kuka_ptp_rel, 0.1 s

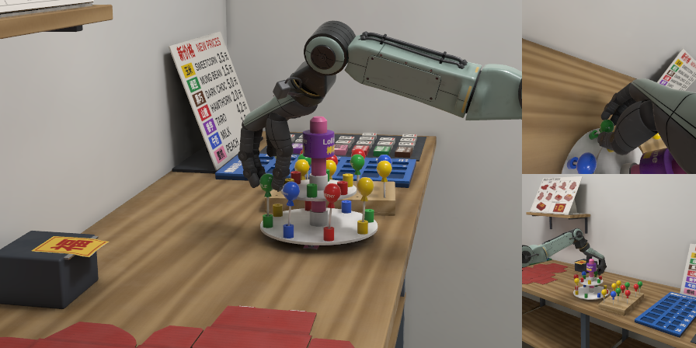R joints 2 23 83 -17 -72 29, 731 -59 960, 1 0 -100, 87 -50 1, 24, tips 19 34 149, 31 76 150, 8 77 149, -13 50 72. Torso joints 777. Base. Camera 317 1330 1324, 28 -93 -24, -96 -29 -2

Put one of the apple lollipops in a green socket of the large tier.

PTP_REL {A1 0.00, A2 0.01, A3 0.16, A4 0.01, A5 -0.16, A6 -0.05}
GRIP(26.3)
SET_thumb({thumb_x 0.0, thumb_y -1.3, thumb_z 0.0})
SET_index({index_x 0.4, index_y 2.1, index_z 0.1})
SET_middle({middle_x 0.0, middle_y 1.0, middle_z 0.0})
